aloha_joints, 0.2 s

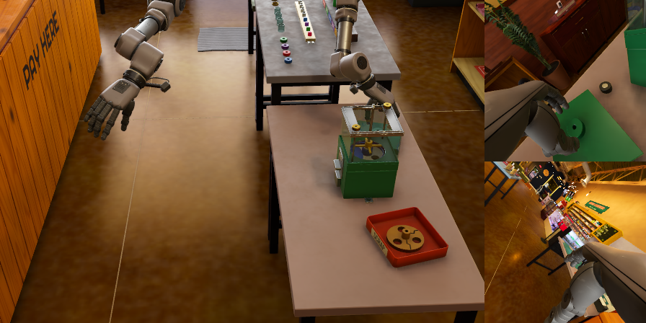R joints 25 6 67 156 37 -161, 685 -275 285, 31 -29 -90, 92 -15 37, 96, tips 15 -12 123, 26 105 124, 5 106 125, -16 106 122, -40 102 103. L joints -31 9 77 -37 -54 117, 143 439 73, 1 0 -100, -4 -100 0, 54, tips 15 -13 124, 24 -81 125, 5 -81 125, -11 -40 66, -27 -38 59. Torso joints 672. Base. Camera 1971 382 1179, -79 -18 -58, -22 98 -1
[-0.546, 0.158, 1.352, -0.653, -0.934, 2.044, 0.56, 0.015, -0.013, 0.124, 0.024, -0.081, 0.125, 0.005, -0.081, 0.125, -0.011, -0.040, 0.066, -0.027, -0.038, 0.059, 0.435, 0.097, 1.166, 2.723, 0.646, -2.808, 1.00, 0.015, -0.012, 0.123, 0.026, 0.105, 0.124, 0.005, 0.106, 0.125, -0.016, 0.106, 0.122, -0.040, 0.102, 0.103, 0.672, 0.000, 0.000, 0.000]

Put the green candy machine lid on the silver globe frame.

[-0.509, 0.150, 1.273, -0.672, -0.910, 2.070, 0.56, 0.015, -0.013, 0.124, 0.024, -0.081, 0.125, 0.005, -0.081, 0.125, -0.012, -0.040, 0.065, -0.027, -0.038, 0.059, 0.435, 0.097, 1.166, 2.724, 0.646, -2.808, 1.00, 0.015, -0.012, 0.123, 0.026, 0.105, 0.124, 0.005, 0.106, 0.125, -0.016, 0.106, 0.122, -0.040, 0.102, 0.103, 0.672, 0.000, 0.000, 0.000]
